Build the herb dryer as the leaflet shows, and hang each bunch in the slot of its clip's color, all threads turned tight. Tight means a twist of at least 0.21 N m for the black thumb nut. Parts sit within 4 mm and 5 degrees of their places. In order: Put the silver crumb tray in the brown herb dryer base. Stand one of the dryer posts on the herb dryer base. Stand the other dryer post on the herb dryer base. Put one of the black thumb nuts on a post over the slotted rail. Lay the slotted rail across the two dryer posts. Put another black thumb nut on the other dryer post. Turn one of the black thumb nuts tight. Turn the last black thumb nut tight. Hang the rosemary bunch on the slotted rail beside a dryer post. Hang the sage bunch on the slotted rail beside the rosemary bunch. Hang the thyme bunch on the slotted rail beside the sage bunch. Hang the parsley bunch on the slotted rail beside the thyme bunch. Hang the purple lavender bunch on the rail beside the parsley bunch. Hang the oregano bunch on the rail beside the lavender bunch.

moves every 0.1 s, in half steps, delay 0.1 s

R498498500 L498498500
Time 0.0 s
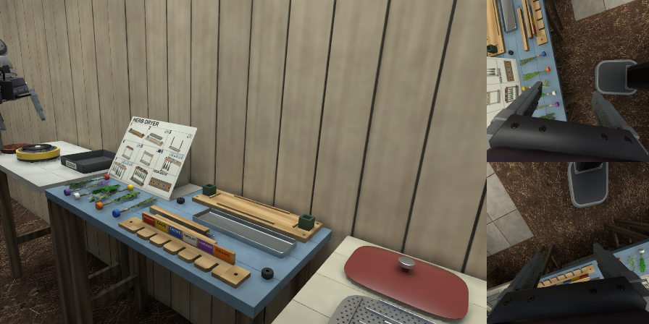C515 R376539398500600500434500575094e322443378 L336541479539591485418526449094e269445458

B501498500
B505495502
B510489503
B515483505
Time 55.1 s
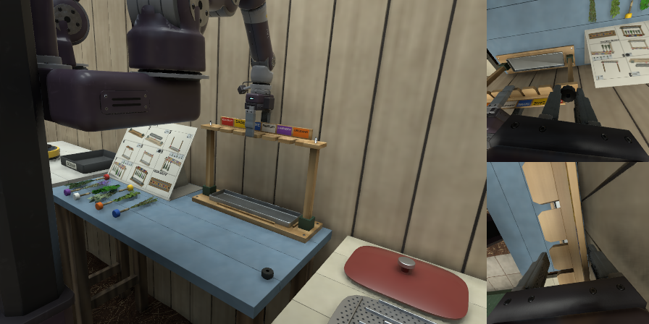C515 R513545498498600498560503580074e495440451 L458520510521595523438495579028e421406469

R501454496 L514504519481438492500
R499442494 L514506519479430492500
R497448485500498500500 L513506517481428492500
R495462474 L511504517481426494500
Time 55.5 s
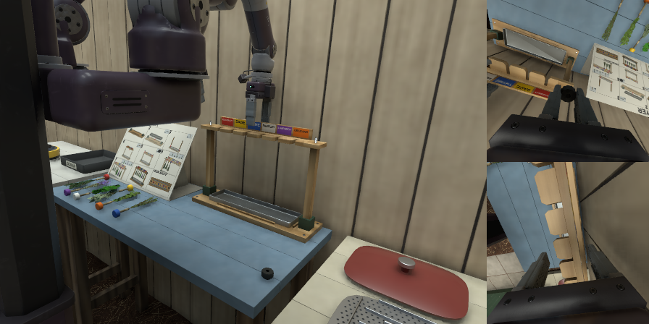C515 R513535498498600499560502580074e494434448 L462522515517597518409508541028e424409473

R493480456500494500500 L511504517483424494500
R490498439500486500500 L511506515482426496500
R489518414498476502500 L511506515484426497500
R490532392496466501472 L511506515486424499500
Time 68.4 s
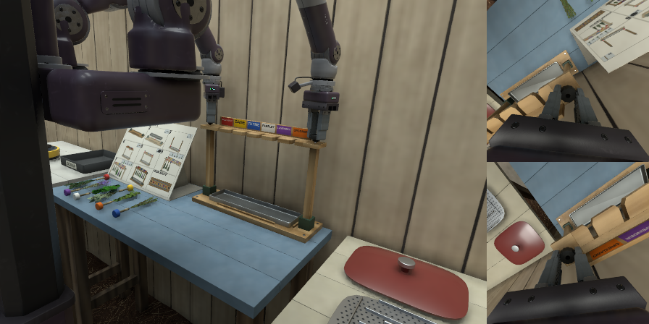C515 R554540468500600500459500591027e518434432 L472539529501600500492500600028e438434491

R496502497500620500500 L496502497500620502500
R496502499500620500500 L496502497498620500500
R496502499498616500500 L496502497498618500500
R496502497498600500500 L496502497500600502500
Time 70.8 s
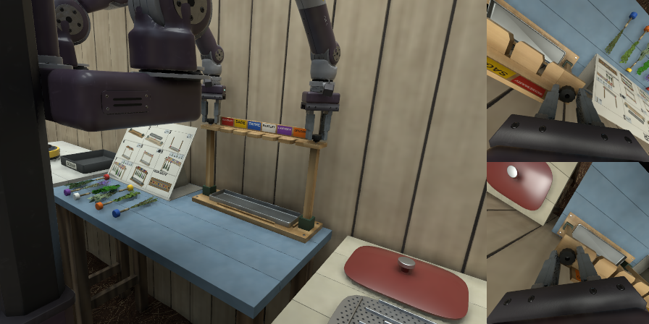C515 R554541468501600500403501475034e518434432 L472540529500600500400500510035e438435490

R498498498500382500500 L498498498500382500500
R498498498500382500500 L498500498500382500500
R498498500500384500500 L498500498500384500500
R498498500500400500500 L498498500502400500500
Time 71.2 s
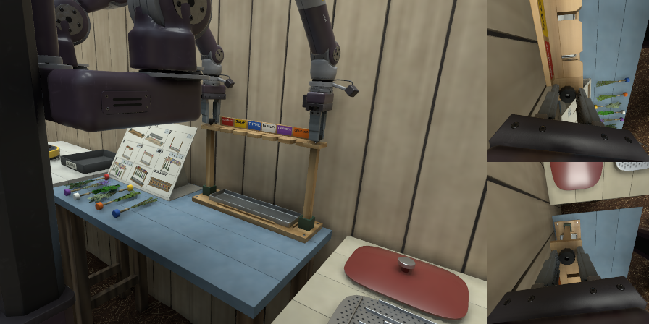C515 R554541468500600500458500409034e518434432 L471540529500600499430500429035e438435490

R498498500500424500487 L498496500502424500486
R498496498500458500500 L498498498500458500500
R498498498500486500500 L498498498500486500500
hold
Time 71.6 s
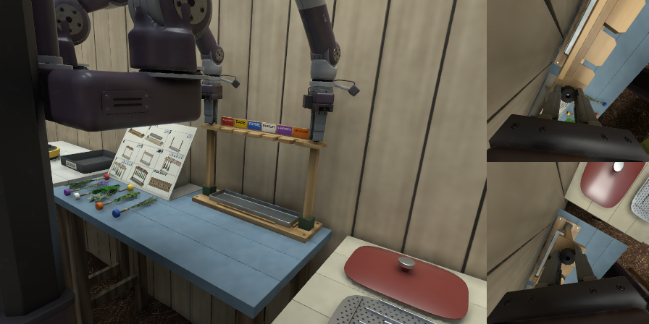C515 R554541468500600500504500400028e518435432 L472540529500600500470500405028e438435490

R496498497500506500500 L496498497500506500491
R496498497500530498490 L496498499500530500500
R498498500500560498500 L498498500498560500500
R498498500500588500500 L498498498498588500500
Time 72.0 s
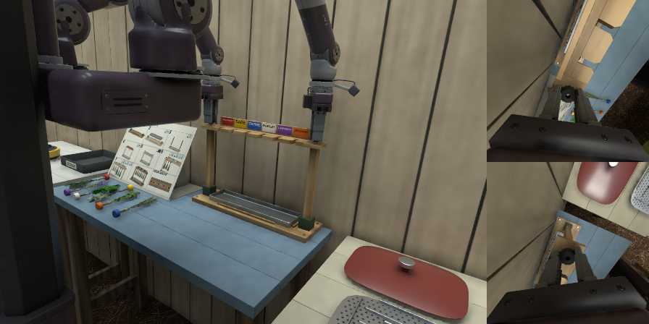C515 R554541468501600500488500401027e518434432 L471540529500600500455500411028e438435490

R498498498500608500500 L498498498500608500500
R498498498500618498500 L496498497500618500500
R498498498500618498500 L496498497498618500500
R498498498500618500500 L496498497498618500500
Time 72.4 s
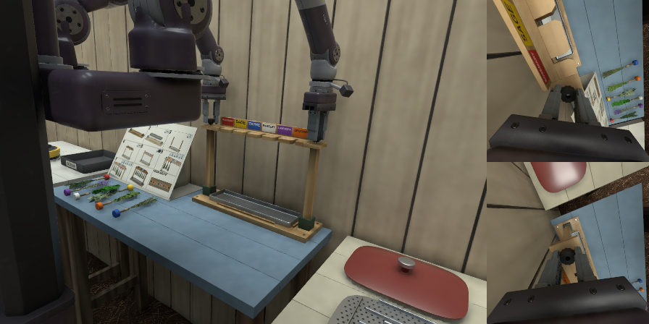C515 R554541468500600500420500440027e518434432 L472540529500600500404500471028e438435490

R498498498500620500500 L496498497498618500500
R498498498500620498500e502506502 L496498497500620500500e505500507
R498498498500618498500 L496498497500620500500
R498498498500618498500 L498498498500618500500
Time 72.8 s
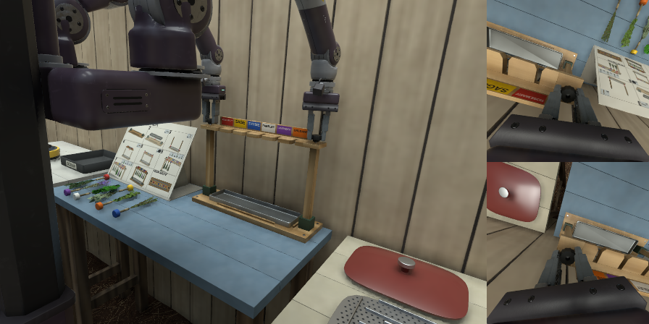C515 R554541468500600500403500525027e518435432 L471540529501600500418500557028e438434491

R498498498500618498500 L498498498500618502500
R498498498500618498500 L498498498500620502500
R498498498500618500500 L496498497500618500500
R498498498500618500500 L496498497500618500500
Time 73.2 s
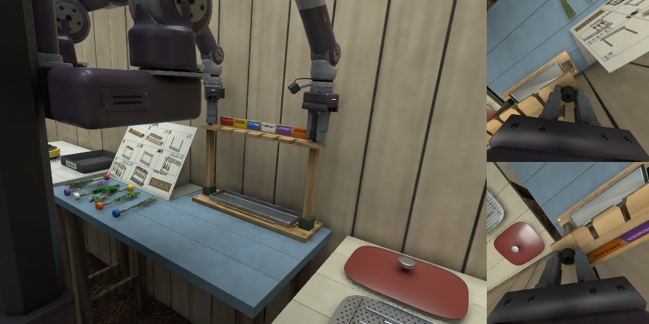C515 R554541468500600500459500591027e518435432 L472540529500600500493500600028e438434491

R496498497498620498500 L496498499500618500500
R496498497498620500500 L496498499498620500500
R496498497500616500500 L496498497500616500500
R496498497500598500500 L496498497500598500500
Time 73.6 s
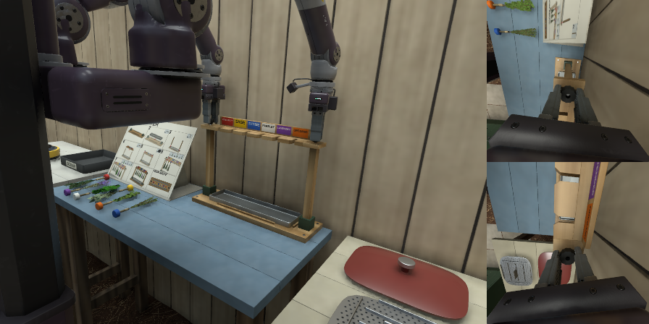C515 R554541468500600500545500589027e518435432 L472540529501600500573500568028e438434491

R498498498500576500510 L496498497500576502510
R498498500500542500507 L496498497500544502507
R498498500500514500500
hold
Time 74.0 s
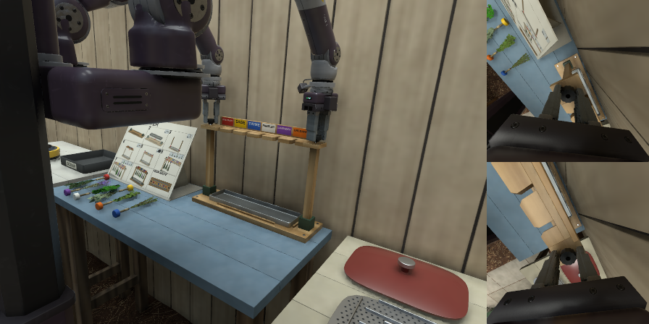C515 R554541468500600500581500559034e518435432 L472540529500600500596500528028e438434491

hold
L498498500
hold
hold
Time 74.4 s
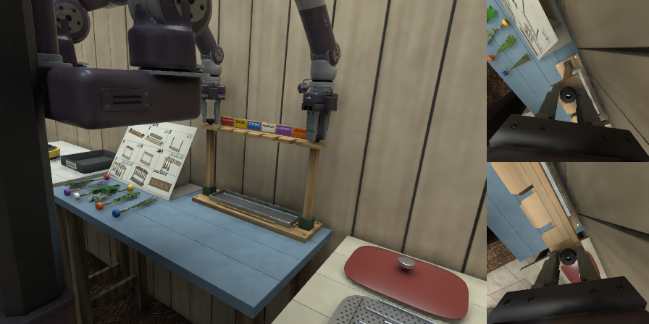C515 R554541468500600500581500559034e518435432 L471540529500600500596500528035e438435491

hold
R496498497500472500500 L498498498500470500500
R496498497500438500500 L498498498500438500500
R498496500500410500500 L498498500500410500500
R498496500500392500500 L498498500500390500500
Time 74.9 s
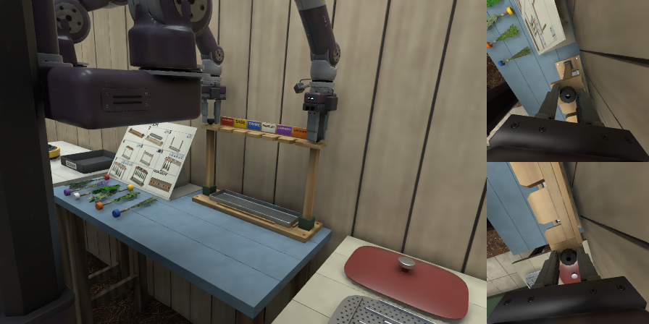C515 R554541468500600500565500576034e518435432 L472540529500600500587500549035e438435491

R498498498500382500500 L498500498502382500500
R498498498500380500500 L498498498502382500500
R498498500500380500500 L496498497500382500500
R498498500498382500500 L496498499500382500500
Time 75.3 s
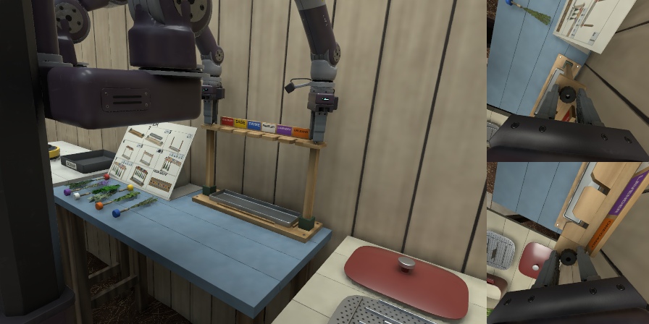C515 R554541468500600500486500599034e518435432 L472540529500600500521500598035e438435490

R498498498498382500500 L498498500500382500500
R496498497500382500500 L498498498500382500500
R496498497500382500500 L498498498500380500500
R498498498500382500500 L498498498500380500500
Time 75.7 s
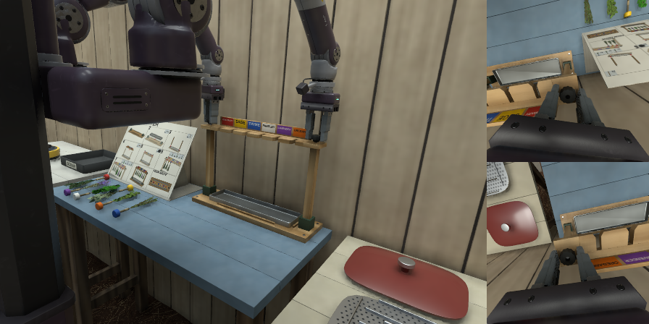C515 R554541468500600500414500551034e518435432 L471540529500600500437500577035e438435490

R498498500500382500500 L498498498500382500500
R498498498500382500500 L498498500500382500500
R498498498500380500500 L498498500500382500500
R498498500500382500500 L498498500500382500500
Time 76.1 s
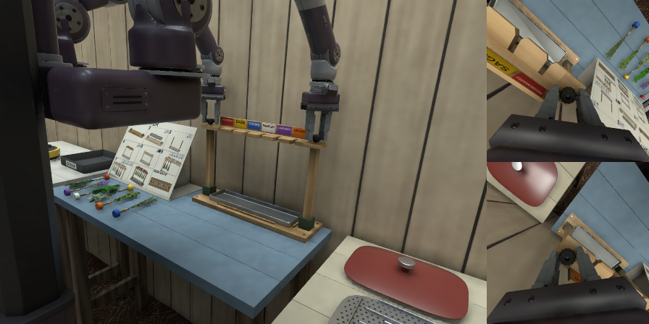C515 R554541468500600500406500465034e518435432 L472540529500600500400500499035e438435490

R496498499498382500500 L498498498500380500500
R496498497500384500500 L496498497500384500500
R498498498500400500500 L496498497500402500500
R498498498500424498487 L498498498500424500486
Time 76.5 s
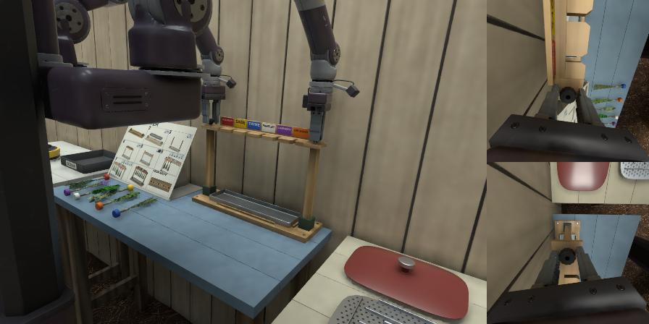C515 R554541468500600500468500405034e518435432 L472540529500600499438500422035e438435490

R498498500500458498500 L498498500502456500500
R498498500500486500500
hold
R498498498500506500500 L498500498500506500492
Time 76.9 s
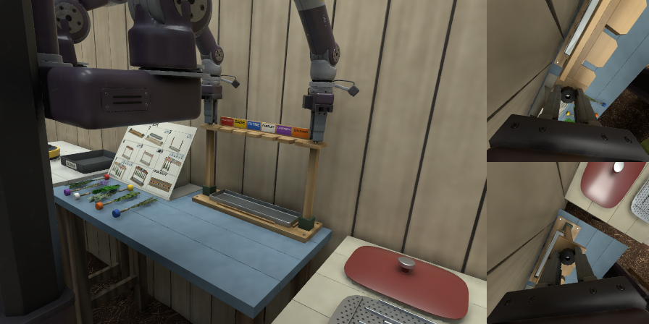C515 R554541468501600500504500400028e518435432 L471540529500600500470500405028e438435490

R496498497500530500490 L498500498500530500500
R496498497502560500500 L498500500500560500500
R498498500502588500500 L496500499500590500500
R498498500500608500500 L496500497500608500500
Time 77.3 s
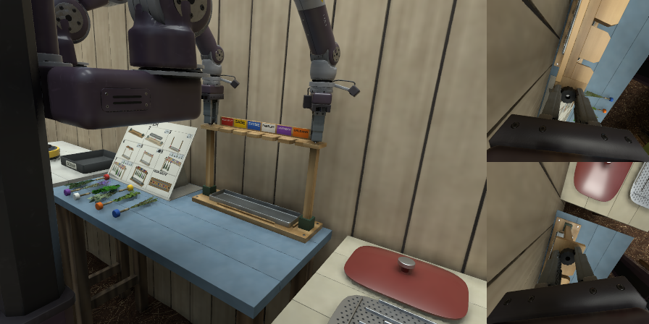C515 R554541467501600500481500402028e518435432 L472540529500600500449500414028e438435490

R498498500500616500500 L498500500498616500500
R498498500500618498500 L498500500498618500500
R498498500500620498500 L496500497498618500500
R498498498500618498500 L496500497498618500500
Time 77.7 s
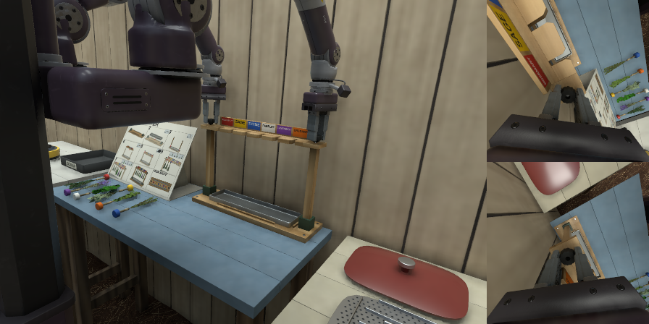C515 R554541468500600500414500449028e518436432 L472540529500600500402500482028e438435490

R498498498500618498500 L498500498498620500500
R498498498500620498500 L498500498500620500500
R498498498500620498500 L498500498500620500500
R498498498500618498500 L496500497498618500500
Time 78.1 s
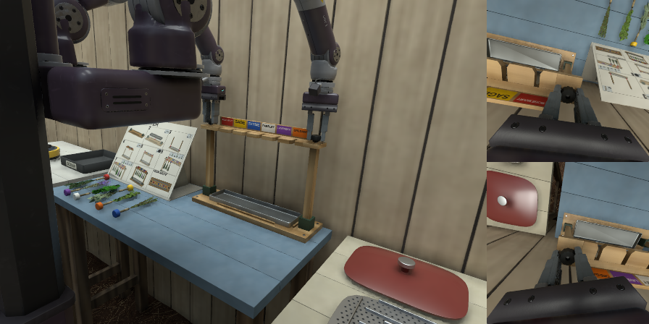C515 R554541468500600500407500536028e518436432 L472540529500600500425500566028e438435490

R498498500500618498500 L496500499498618500500
R498498500500618498500 L498500500498618500500
R498498498498618498500 L498500498498618500500
R498498498498618500500 L498500498498618500500
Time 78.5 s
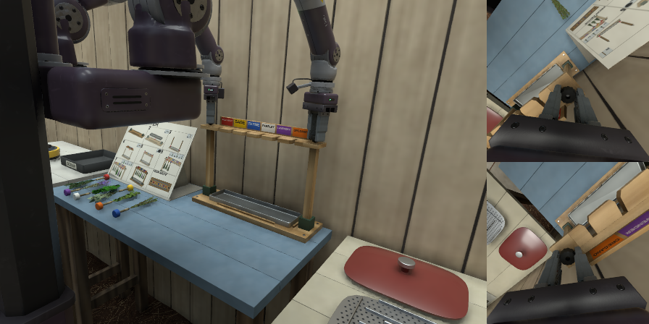C515 R554541468500600500470500595028e518436431 L472540529500600500504500600028e438435490

R498498498500618500500 L496500497498620500500
R498498498500616500500 L496500497498616500500
R498498498500600500500 L496500497500598500500
R496498497500576500510 L496500497500576500510
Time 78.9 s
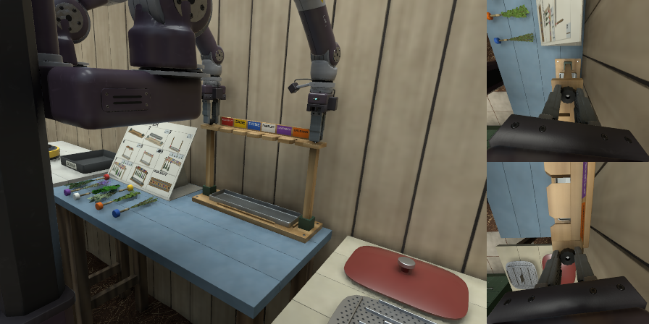C515 R554541468500600500554500584028e518436431 L472540529500600500580500560028e438435490

R496498497498542500507 L496500497500542500507
L496498497500514500500
R498498500500502498500 L498498500
R498498500500496498500 L498498500500494500500
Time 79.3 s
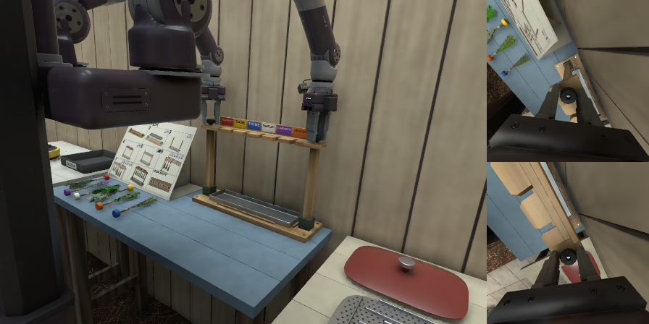C515 R554541468500600500581500559035e518436432 L471540529500600500596500528035e438435490

R498498498500470500500 L498498498500470500500
R498498498500440500500 L498496498500440500500
R498498498500410500500 L498498498500412500500
R496498499500390500500 L498498500500392500500
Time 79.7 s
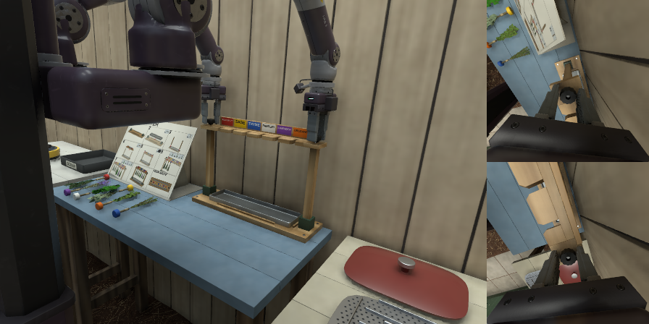C515 R554541468501600500566500575035e517436431 L472540529500600500587500549035e438435490

R498498500500384500500 L498498500500382500500
R498498500498382500500 L496498499500380502500
R498498498498382500500 L498498498500382502500
R498498498500382502500 L498498498500382500500
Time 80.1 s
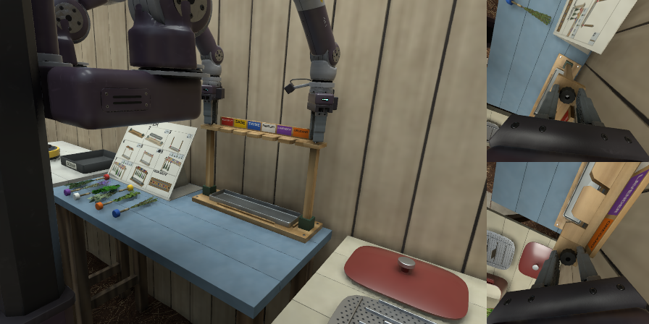C515 R554541468501600500486500599035e517436432 L471540529500600500520500598035e438436490

R498498498500382502500 L498498498500382500500
R498498498500382500500 L498498498500382500500
R496498499500380500500 L498500500502382500500
R496496499500380500500 L496498499502382500500
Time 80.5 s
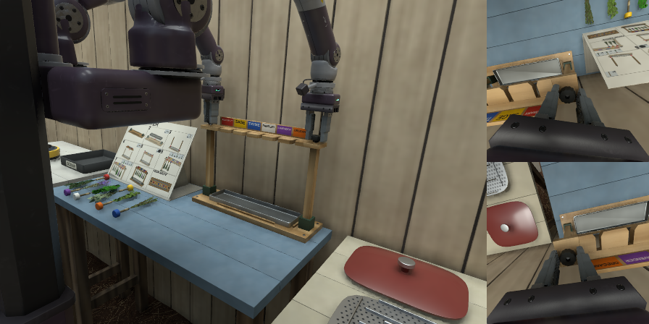C515 R554542468500600500414500551035e518436431 L472540529500600499436500577035e438436490

R498496500500382500500 L498498498500380500500
R498498498500382500500 L498498498500380500500
R498500498500382500500 L498498500500382500500
R498498498500382498500 L498498500500382500500
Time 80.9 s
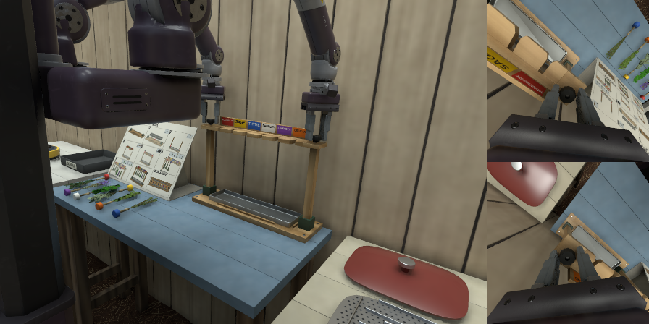C515 R554541468500600500406500465035e518436431 L471540529500600500400500498035e438436490

R498498498500380498500 L496500497500382500500
R496498499500384500500 L496500497500384500500
R496498499498402500500 L498498498500402500500
R498498500500424500486 L498498498500424500487
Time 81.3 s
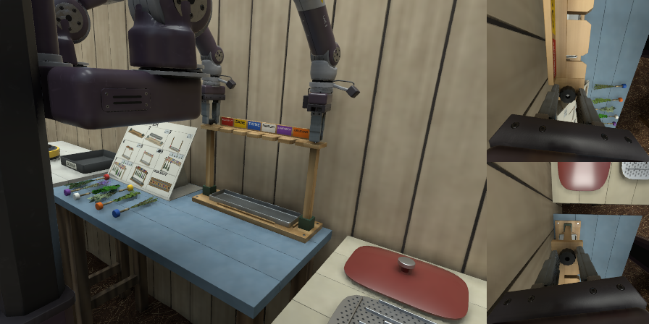C515 R554541468500600500468500405035e517436431 L471540529500600500438500422035e437436490

R498498498500458500500 L498498498500458500500
R498498498500486500500 L498498500500486500500
Re503494505 Le505496505
R498498498500500500491 L496498497500500500492
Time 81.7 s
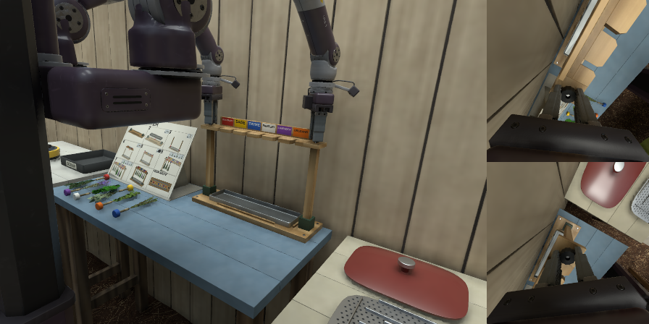C515 R554541468500600500504500400028e517436431 L472540529500600499470499405028e437436490

hold
hold
hold
hold
hold
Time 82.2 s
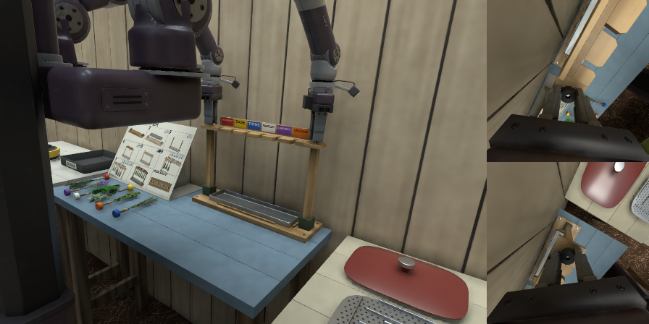C515 R554541468500600500504500400027e518436432 L471540529500600499470500405028e438435491

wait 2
R498498500500530498500 L498498498500530500500
R498498500500564498500 L498498498500562500500
R498498498500590500500 L496498497500590500500
R498498498500608500500 L496498497500610500500
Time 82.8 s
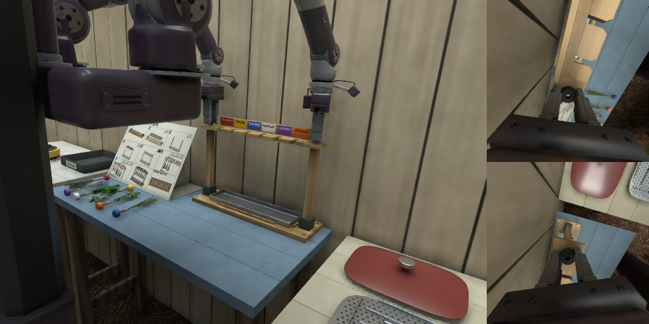C515 R554541468500600500472500404027e518436432 L471540529500600500442500419028e438435491

R498498498500616498500 L498498498500618500500
R496498497500620498500 L498498498498618500500
R498498498500620498500 L496498497498618500500
R498498500500618500500 L496498497498618500500
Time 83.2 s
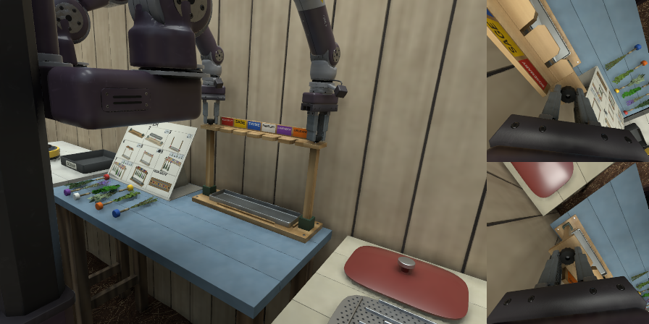C515 R554541468500600500408500460027e518436432 L472540529500600500400500493028e438435490

R498498500500618500500 L498498498500618500500
R498498498500618498500 L498498498500618500500
R498498498500618498500 L498498500498620500500
R498498498500620498500 L498498500498620500500
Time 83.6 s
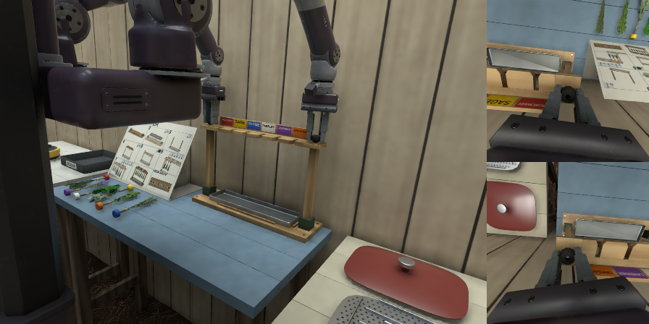C515 R554542468500600500411500546027e518436432 L472540529500600500432500573028e438435490

R498498498500620498500 L496498497498618498500
R498498498500618498500 L497498495498618498500
R498498498500618498500 L496498497498620500500
R498498498500618500500 L498498498498618500500
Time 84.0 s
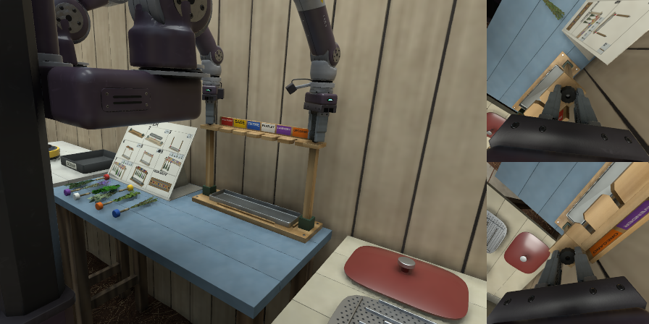C515 R554542468500600500480500598027e518436432 L471541529500600500515500599028e438435490

R498498498500618500500 L498498498498618500500
R498498498500616500500 L496498497500616500500
R496498497500600500500 L496498497500600500500
R496498497498576500510 L496498497500576500510
